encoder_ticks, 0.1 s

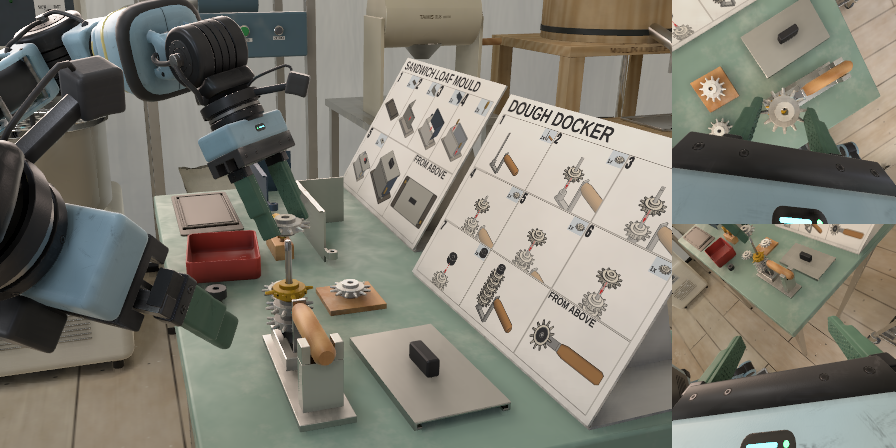R joints 101 35 -33 120 -89 88 10, 467 -85 235, 26 71 -65, 92 -38 -5, 110. L joints -15 118 60 112 -77 66 20, 536 291 165, 40 -21 -89, -46 -89 0, 55. Torso joints 345. Camera 590 -498 434, 1 94 -33, 100 -1 -1
3201,2450,1674,3415,1033,3051,2165,110,1874,3395,2735,3320,1169,2804,2275,55,345

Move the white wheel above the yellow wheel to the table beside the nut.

3201,2449,1674,3415,1033,3051,2166,110,1908,3338,2708,3385,1121,2825,2358,46,345
